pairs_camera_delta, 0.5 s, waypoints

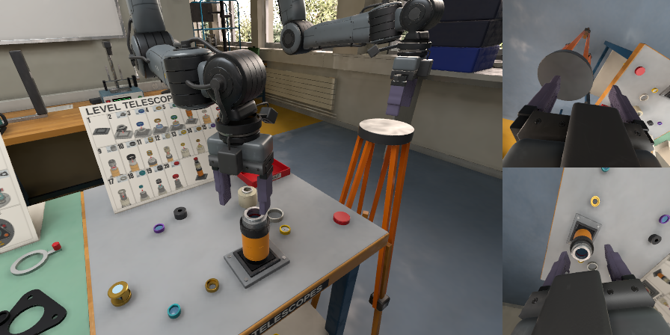R -12 58 451, 5 88 48, -91 -15 37, 67. L 391 -163 667, 4 88 48, -68 38 -63, 94. Base. Camera 1272, -4 -88 -48

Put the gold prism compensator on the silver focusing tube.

R: position x=-93 y=+37 z=-13 rotation rx=-0.6 ry=-17.4 rz=-8.9 grip=-16 | L: position x=+0 y=+0 z=+0
